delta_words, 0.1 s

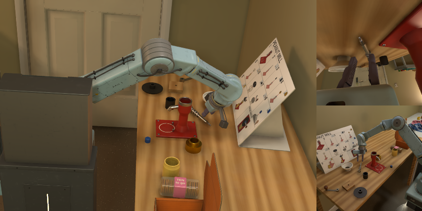R 260 1015 1569, -30 86 40, -81 -1 -58, 30. Camera 1064, 4 53 84, 100 -7 0

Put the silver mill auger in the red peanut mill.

R left 7 down 12 away 8 tipaway 0
